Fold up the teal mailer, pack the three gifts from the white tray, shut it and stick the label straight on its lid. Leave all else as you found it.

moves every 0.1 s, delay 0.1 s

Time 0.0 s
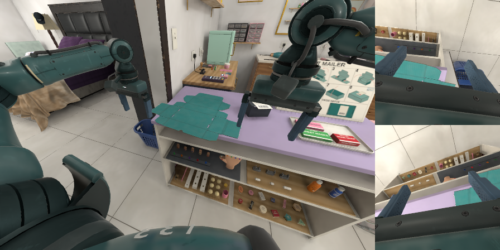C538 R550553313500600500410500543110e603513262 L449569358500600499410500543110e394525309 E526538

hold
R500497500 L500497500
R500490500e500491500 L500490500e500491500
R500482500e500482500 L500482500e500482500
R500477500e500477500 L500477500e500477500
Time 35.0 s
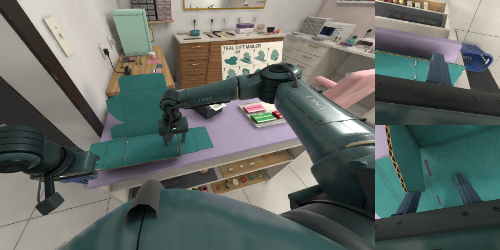C546 R487614335500600500402500481065e559540328 L427600291496598520402500481000e368530239 E486546

L498514516511500502500e500505504
L494498519512500502500
L492490522514500502500
L496489527515500503500
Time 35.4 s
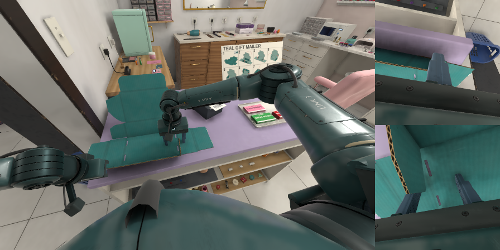C546 R487614335500600500402500481065e559540328 L426608298493593536402500480000e368533241 E486546

L503491530514500502500
L513494532508500499500
L520498530501500496500e512494533
L523502524497500494500
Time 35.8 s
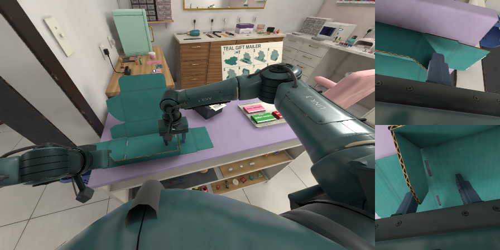C546 R487614335500600500402500481065e559540328 L428604311491585552402502480000e371533250 E486546

L524504518496500493500
L528508508496501492500
L530510499497501492500
L528512489
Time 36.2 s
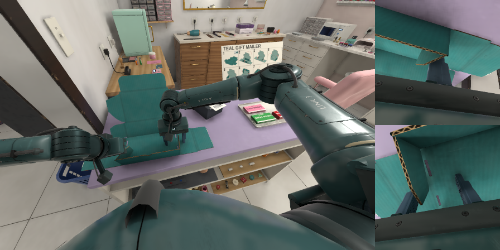C546 R487614335500600500402500481065e559540328 L437605317499588548402510480000e375533258 E486546

L521511484
L512508488e505505508
Le502499503
hold
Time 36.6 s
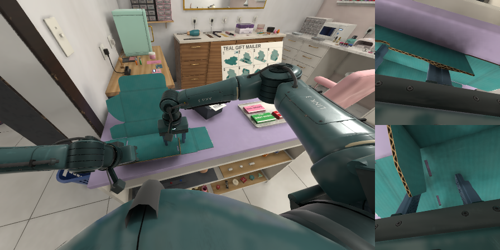C546 R487613335500600500402500481065e559540328 L447609312503588548403514481000e378536263 E486546

L500497500
L499478495
L498458491499499500500
L497459492
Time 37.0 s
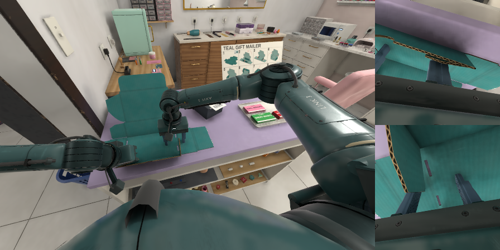C546 R487614335500600500402500481065e559540328 L447602311503588547403514480000e377531260 E486546

L494471499498499500500e496481489
L487484512495500498500e496487488
L480491525492502497500
L474495535489503496500
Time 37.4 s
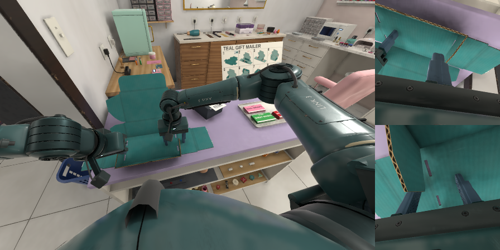C546 R487614335500600500402500481065e559540328 L443591312505590543403515479000e374526255 E486546

L469496541488503495500
L467496543487503494500
L466496543487503495500
L468499539488503496500
